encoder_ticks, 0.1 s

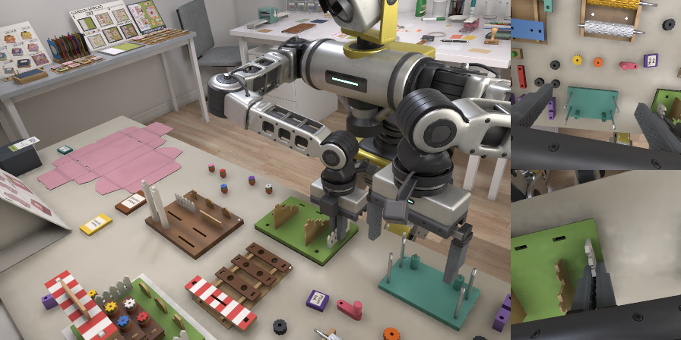R joints 92 -11 -102 95 -89 77 -82, 285 129 34, 0 0 -100, -12 99 0, 4. L joints 110 73 -92 110 -79 104 -142, 380 344 197, 0 0 -100, 0 -100 0, 110. Torso joints 295. Base. Camera 769 544 617, -48 -69 -54, -77 63 -12
3095,1926,887,3125,1035,2929,1115,4,3297,2881,1001,3303,1154,3229,436,110,295,0,0,2048

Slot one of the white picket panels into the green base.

3095,1925,886,3125,1034,2928,1115,18,3297,2881,1001,3302,1154,3229,436,110,295,0,0,2048
